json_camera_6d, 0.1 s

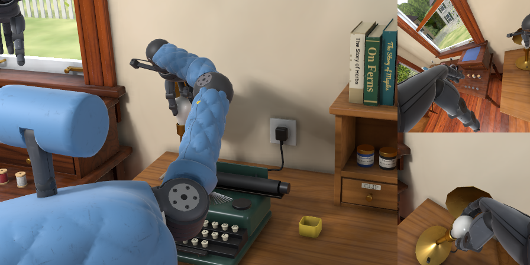R -55 -76 1928, 6 92 39, 50 -37 78, 51, tips 12 14 123, 27 80 125, 6 82 125, -13 41 57. L -408 -178 1493, 6 92 38, 34 34 -88, 96, tips 17 13 122, 29 -106 123, 6 -107 125, -18 -107 121. Camera 911, -6 -92 -38
{"right": {"position": [-0.055, -0.076, 1.928], "rotation": [-0.863, -0.146, 0.483, 0.501, -0.365, 0.785], "gripper": 0.051, "thumb": [0.012, 0.014, 0.123], "index": [0.027, 0.080, 0.125], "middle": [0.006, 0.082, 0.125], "ring": [-0.013, 0.041, 0.057]}, "left": {"position": [-0.408, -0.178, 1.493], "rotation": [0.940, -0.183, 0.290, 0.337, 0.336, -0.880], "gripper": 0.096, "thumb": [0.017, 0.013, 0.122], "index": [0.029, -0.106, 0.123], "middle": [0.006, -0.107, 0.125], "ring": [-0.018, -0.107, 0.121]}}

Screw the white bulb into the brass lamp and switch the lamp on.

{"right": {"position": [-0.055, -0.075, 1.927], "rotation": [-0.853, -0.154, 0.499, 0.519, -0.360, 0.775], "gripper": 0.036, "thumb": [0.021, 0.037, 0.119], "index": [0.026, 0.067, 0.123], "middle": [0.006, 0.067, 0.121], "ring": [-0.013, 0.042, 0.056]}, "left": {"position": [-0.408, -0.178, 1.493], "rotation": [0.939, -0.184, 0.290, 0.337, 0.337, -0.879], "gripper": 0.096, "thumb": [0.017, 0.013, 0.122], "index": [0.029, -0.106, 0.123], "middle": [0.006, -0.107, 0.125], "ring": [-0.018, -0.107, 0.121]}}
